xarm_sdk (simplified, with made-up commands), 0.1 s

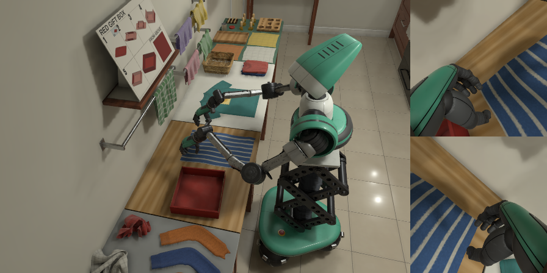R 635 -115 78, -3 3 -100, 100 8 -3, 40, tips 15 19 124, 21 74 125, 4 74 125, -13 75 122, -28 77 109. L 637 114 78, -3 -4 -100, -100 9 3, 41, tips 15 -19 125, 20 -75 125, 4 -75 125, -12 -75 122, -27 -77 109. Base. Camera 193 1238 1303, 22 -70 -68, -97 -25 -6
right.set_servo_cartesian([634.6, -114.9, 77.7, -178.3, -1.9, 94.8])
right.set_gripper_position(355)
right.move_thumb(15.0, 19.3, 124.4)
right.move_index(20.9, 74.2, 125.3)
right.move_middle(4.1, 74.4, 125.0)
right.move_ring(-12.8, 75.3, 121.7)
right.move_little(-27.8, 76.8, 109.3)
left.set_servo_cartesian([636.7, 114.0, 78.1, 178.5, -2.5, -95.2])
left.set_gripper_position(363)
left.move_thumb(15.0, -18.8, 124.6)
left.move_index(20.4, -74.8, 125.0)
left.move_middle(4.3, -74.7, 125.3)
left.move_ring(-12.4, -75.4, 122.1)
left.move_little(-27.3, -76.6, 109.2)
base.move(0.0, 0.0, 0.0)

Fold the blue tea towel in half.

right.set_servo_cartesian([651.2, -115.7, 66.1, -179.1, -1.0, 96.9])
right.set_gripper_position(357)
right.move_thumb(15.0, 19.4, 124.4)
right.move_index(20.9, 74.2, 125.4)
right.move_middle(4.2, 75.0, 125.0)
right.move_ring(-12.9, 76.0, 121.7)
right.move_little(-27.7, 76.8, 109.2)
left.set_servo_cartesian([652.2, 114.3, 66.7, 179.4, -1.4, -97.0])
left.set_gripper_position(360)
left.move_thumb(15.0, -18.5, 124.4)
left.move_index(20.4, -75.1, 125.3)
left.move_middle(4.4, -75.0, 125.3)
left.move_little(-27.4, -76.7, 109.2)
base.move(0.0, -0.2, 0.0)
